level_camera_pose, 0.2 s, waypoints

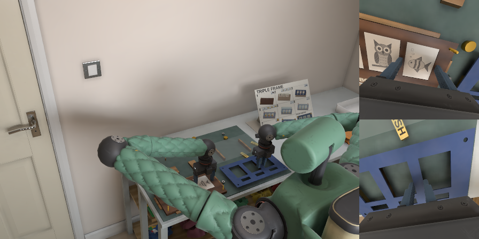R 453 1150 1382, 0 100 0, 89 0 45, 23. L 138 1152 1251, 0 100 0, 89 0 45, 83. Base. Camera 1188, 1 53 85, 100 -1 0
R613787595500600500589500545023 L535788563500600500589500545083 B500500500

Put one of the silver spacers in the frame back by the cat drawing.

R613786595500600500589500545014 L534781564500600500589500545043
